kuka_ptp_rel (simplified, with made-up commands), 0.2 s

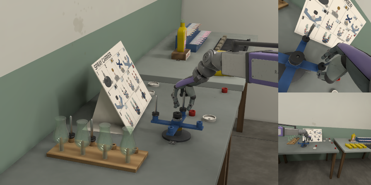R joints 49 80 126 23 -48 -40, 555 -473 94, 0 -1 -100, 94 -34 1, 38, tips 15 21 122, 24 74 123, 6 74 122, -8 30 73, -17 31 64. Torso joints 701. Base. Camera 240 1141 720, 27 -90 -33, -95 -30 2

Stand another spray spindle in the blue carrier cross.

PTP_REL {A1 -0.01, A2 2.82, A3 -4.1, A4 -0.89, A5 -2.60, A6 1.40}
SET_ring({ring_x 0.2, ring_y 0.4, ring_z 2.2})
SET_little({little_x 0.0, little_y -0.1, little_z 1.8})
